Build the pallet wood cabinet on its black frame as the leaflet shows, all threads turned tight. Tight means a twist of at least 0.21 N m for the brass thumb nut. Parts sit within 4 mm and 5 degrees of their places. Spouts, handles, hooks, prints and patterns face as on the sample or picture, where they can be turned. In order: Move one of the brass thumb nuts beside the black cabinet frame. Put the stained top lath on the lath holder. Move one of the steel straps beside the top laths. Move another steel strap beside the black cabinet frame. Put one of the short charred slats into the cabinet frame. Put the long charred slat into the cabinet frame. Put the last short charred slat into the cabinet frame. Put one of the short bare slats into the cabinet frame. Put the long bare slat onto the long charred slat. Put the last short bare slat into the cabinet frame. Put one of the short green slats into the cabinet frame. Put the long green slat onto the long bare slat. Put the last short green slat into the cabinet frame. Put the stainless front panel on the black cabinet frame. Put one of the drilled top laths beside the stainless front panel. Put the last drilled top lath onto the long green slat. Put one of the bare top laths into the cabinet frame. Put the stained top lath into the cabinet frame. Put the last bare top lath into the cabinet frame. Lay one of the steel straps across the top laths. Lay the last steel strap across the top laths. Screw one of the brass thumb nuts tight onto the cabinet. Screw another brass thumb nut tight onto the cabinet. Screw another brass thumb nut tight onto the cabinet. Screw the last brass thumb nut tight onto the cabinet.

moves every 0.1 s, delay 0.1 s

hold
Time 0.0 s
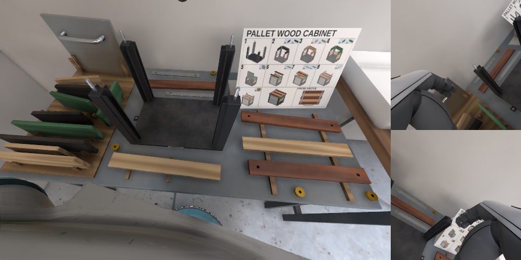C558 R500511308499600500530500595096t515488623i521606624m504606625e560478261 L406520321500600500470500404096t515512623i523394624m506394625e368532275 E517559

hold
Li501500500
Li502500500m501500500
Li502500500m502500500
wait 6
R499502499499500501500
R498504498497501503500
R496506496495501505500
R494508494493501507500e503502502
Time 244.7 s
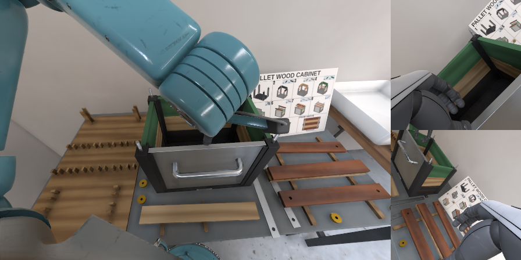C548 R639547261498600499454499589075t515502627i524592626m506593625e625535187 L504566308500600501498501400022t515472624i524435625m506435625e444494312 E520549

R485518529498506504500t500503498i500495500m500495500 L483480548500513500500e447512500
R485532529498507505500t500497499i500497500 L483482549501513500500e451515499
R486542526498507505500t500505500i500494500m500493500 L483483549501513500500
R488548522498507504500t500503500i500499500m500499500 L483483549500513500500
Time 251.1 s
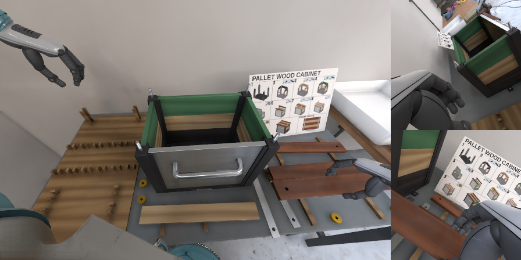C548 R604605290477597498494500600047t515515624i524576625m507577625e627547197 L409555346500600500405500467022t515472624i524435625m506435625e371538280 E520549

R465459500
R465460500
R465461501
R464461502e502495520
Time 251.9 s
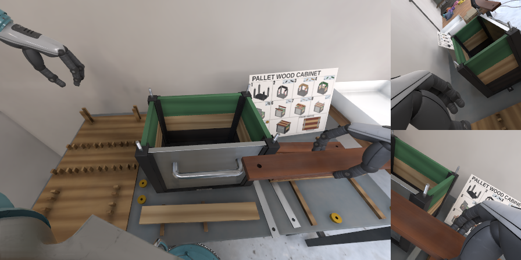C548 R573571292476597498494500600047t515515624i524576625m507577625e628543209 L409555346500600500405500467022t515472624i524435625m506435625e371538280 E520549

R458469508
R456472508
R454475508
R453478508e478482550
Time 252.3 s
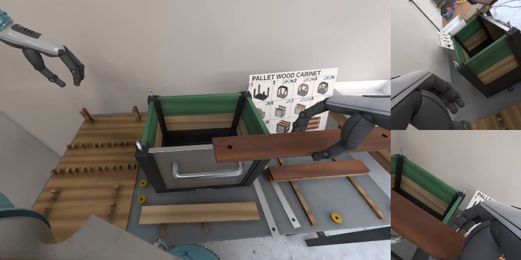C548 R554558295476597498494500600047t515515624i524576625m507577625e625540231 L409555346500600500405500467022t515472624i524435625m506435625e371538280 E520549

R451482508e474479547
R450486508
R449491507 L500500500
R449495507
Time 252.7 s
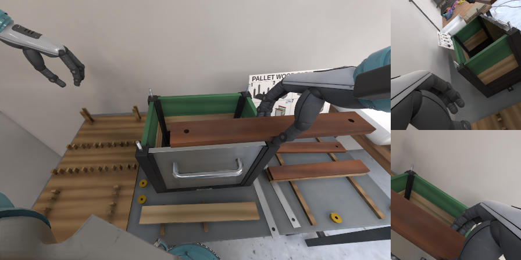C548 R533551299476597498494500600047t515515624i524576625m507577625e614532252 L409555347500600500405500467022t515472624i524435625m506435625e371538280 E520549

R449501507
R454508506
R463515504
R475519503t502517498
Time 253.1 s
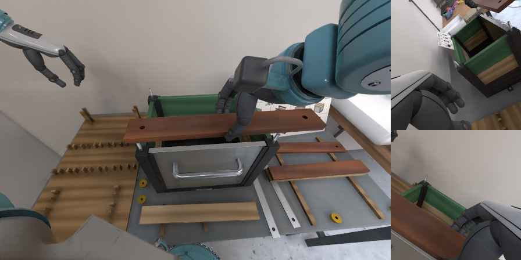C548 R512553302477597498494500600047t515515624i524576625m507577625e597527268 L409555347500600500405500467022t515472624i524435625m506435625e371538280 E520549

R487520501
R495515500
R499507500
R500502500
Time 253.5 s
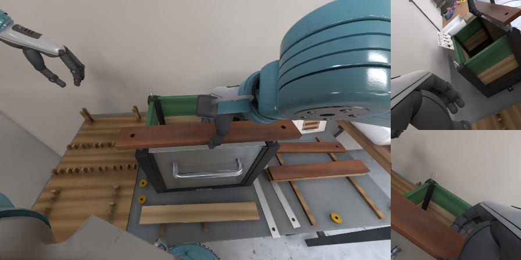C548 R507560303476597498494500600047t516515624i524577625m507577625e591531272 L409555347500600500405500468022t515472624i524435625m506435625e371538280 E520549

hold
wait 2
R501502501499500500500
R502504502
R502503502499500500500
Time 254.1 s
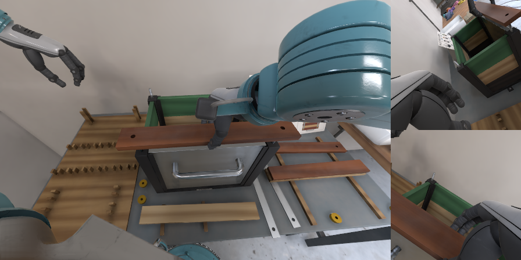C548 R507561303476597498493501600047t516515624i524577625m507577625e591532272 L409555347500600500405500467022t515472624i524435625m506435625e371538280 E520549

R501501501
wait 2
R500500500
R500501500
R500502499e502498499
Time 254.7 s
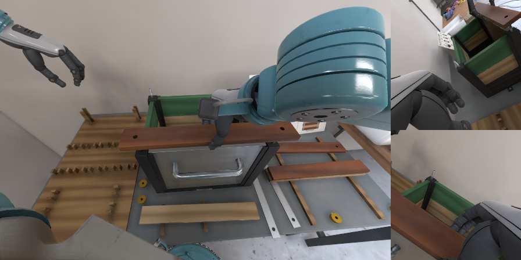C548 R508562303476597497493501600047t516515624i524577625m507577625e592532272 L409555347500600500405500467022t515472624i524435625m506435625e371538280 E520549

R500504499
R500505500
R500506500
R500504500
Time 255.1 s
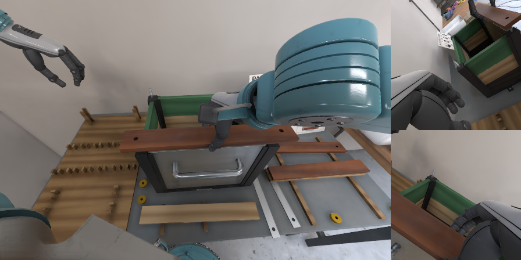C548 R507564303476597497493501600047t516515624i524577625m507577625e592533272 L409555347500600500405500467022t515472624i524435625m506435625e371538280 E520549

R500502500
hold
hold
R500504500
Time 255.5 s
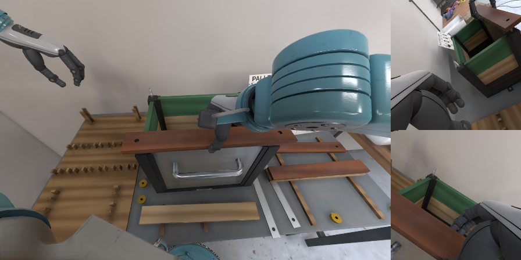C548 R507565303476597497493501600047t516515624i524577625m507577625e592533272 L409555347500600500405500467022t515472624i524435625m506435625e371538280 E520549

R500509500
R500512500
R500513500
R500511500
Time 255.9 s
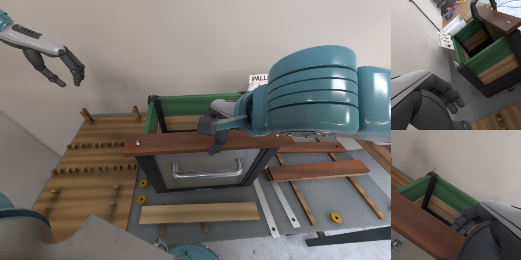C548 R507569303476597497494502600047t516515624i524577625m507577625e593536272 L409555347500600500405500468022t515472624i524435625m506435625e371538280 E520549

R500509499
R500505500
hold
hold
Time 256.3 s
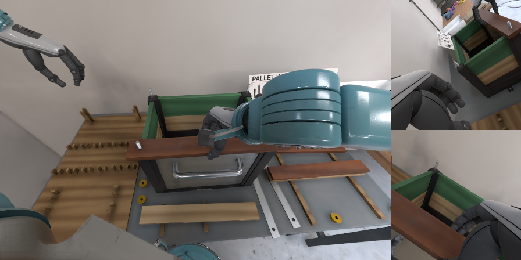C548 R507572303476597497493501600047t516515624i524577625m507577625e593538272 L409555347500600500405500468022t515472624i524435625m506435625e371538280 E520549

Rt500509499i500496499m499496499
R500500500t500499500i500499500m500499500
Ri500501500m500501500
Rt500499500i500502500m500502500
Rt500499500i500503500m500503500
Rt500498500i500503500m500503500
Rt500495500i500505500m500505500
Rt500497500
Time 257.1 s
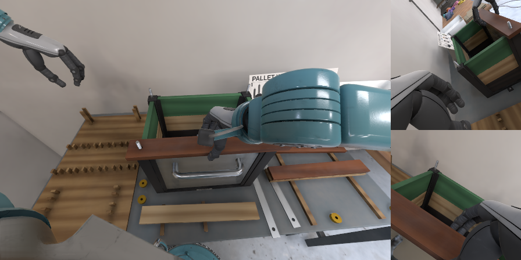C548 R507572303476597497494501600053t516512625i524580625m507580625e593538272 L409555347500600500405500467022t515472624i524435625m506435625e371538280 E520549

Rt499499500
R500498500t499499500i499503500m500503500
R500492500
R500485501t500499500
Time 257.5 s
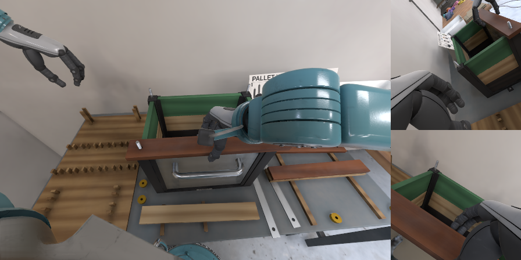C548 R507572303476597497493501600061t515509625i524584625m507584625e593538272 L409555347500600500405500467022t515472624i524435625m506435625e371538280 E520549

R501480506i500501500
R502477513
R503476519
R503475521
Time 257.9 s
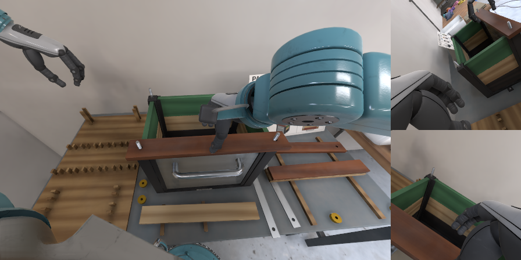C548 R508564306476597497494502600063t515508625i524586625m507586625e592534272 L409555347500600500405500467022t515472624i524435625m506435625e371538280 E520549

R502476514e499484499
R501479503
R499484492
R497491485
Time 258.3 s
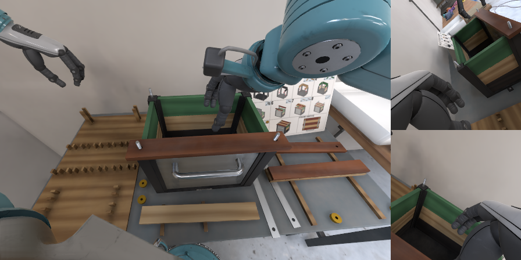C548 R509554311476597497493502600063t515508625i524586625m507586625e591527272 L409555346500600500405500467022t515472624i524435625m506435625e371538280 E520549

R497502483
R498510484
R499516489
R499517494
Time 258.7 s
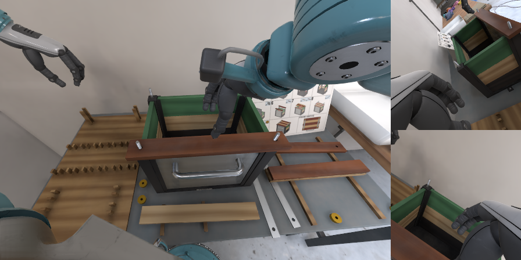C548 R508554305476597497493501600063t515508625i524586625m507586625e591526272 L409555347500600500405500467022t515472624i524435625m506435625e371538280 E520549

R500511497
R500504499
hold
hold
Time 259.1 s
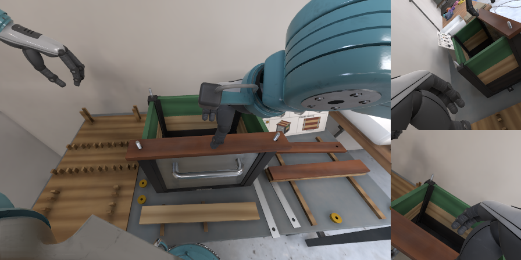C548 R508558303476597497494501600063t515508625i524586625m507586625e592529272 L409555347500600500405500468022t515472624i524435625m506435625e371538280 E520549

B500499501
B499497506
B497493515
B494487525
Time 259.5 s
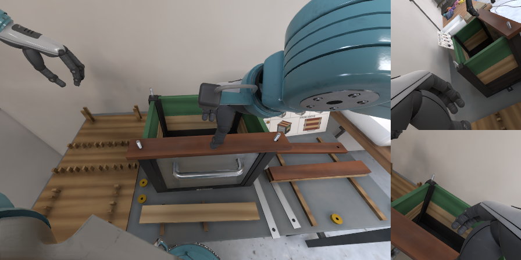C548 R507558303476597497493502600063t515508625i524586625m507586625e592529271 L409555346500600500405500468022t515472624i524435625m506435625e371538281 E520549

B492481536
B490476546
B488472554
B487468561
